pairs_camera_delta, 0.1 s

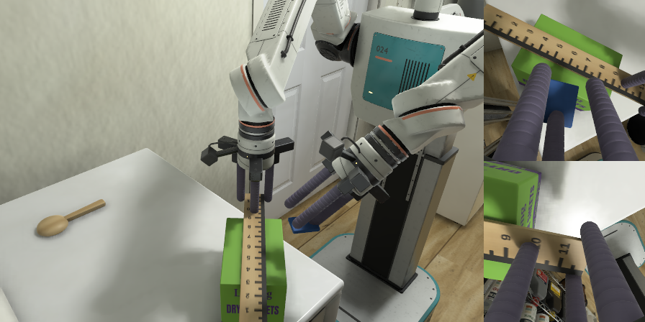R 25 81 771, -1 85 53, -85 -28 45, 47. L 95 89 622, -71 65 28, -48 -73 49, 41. Camera 605, 0 -85 -53

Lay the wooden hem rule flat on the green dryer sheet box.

R: position x=-1 y=-1 z=+2 rotation rx=+0.0 ry=+0.2 rz=+0.1 grip=-10 | L: position x=-1 y=-2 z=+1 grip=-7
